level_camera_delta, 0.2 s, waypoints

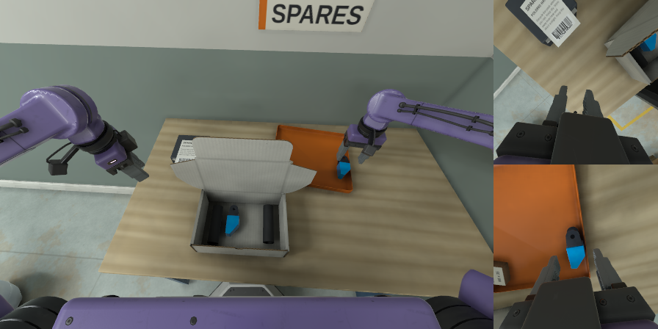R 349 525 406, 0 100 0, 98 0 -19, 60. L -277 422 282, 15 98 9, 53 0 -85, 30. Base. Head 0 54. Camera 602, 0 81 58, 100 0 0

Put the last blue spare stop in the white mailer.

R500531500501500500500 L500500500 B500500500
